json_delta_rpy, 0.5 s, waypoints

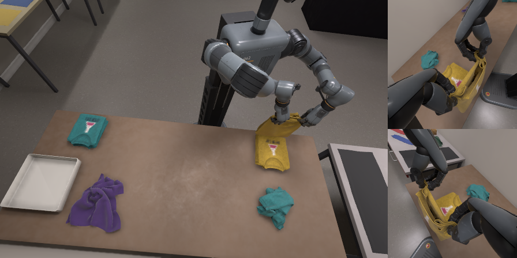R 316 131 274, -39 16 -91, 92 9 -38, 0, tips 18 43 121, 25 60 125, 6 59 124, -13 53 121. L 367 267 274, -39 15 -91, -61 70 38, 0, tips 17 -43 121, 25 -59 125, 6 -58 124, -13 -53 121. Base. Camera 694 -538 1085, -45 21 -87, 30 95 7

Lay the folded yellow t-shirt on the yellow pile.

{"right": {"position": {"x": 134.0, "y": -54.8, "z": -89.9}, "rotation": {"roll": 4.1, "pitch": 9.9, "yaw": 0.5}, "thumb": {"thumb_x": 2.2, "thumb_y": 19.6, "thumb_z": -9.4}, "index": {"index_x": -0.9, "index_y": -15.9, "index_z": -6.6}, "middle": {"middle_x": 0.0, "middle_y": -7.6, "middle_z": -3.7}, "ring": {"ring_x": -0.1, "ring_y": 0.4, "ring_z": 0.0}}, "left": {"position": {"x": 132.4, "y": -56.6, "z": -89.7}, "rotation": {"roll": 3.6, "pitch": 10.0, "yaw": 0.3}, "thumb": {"thumb_x": 3.2, "thumb_y": -21.3, "thumb_z": -10.2}, "index": {"index_x": -0.9, "index_y": 15.9, "index_z": -6.2}, "middle": {"middle_x": 0.0, "middle_y": 6.8, "middle_z": -3.2}, "ring": {"ring_x": -0.1, "ring_y": 0.1, "ring_z": 0.0}}}
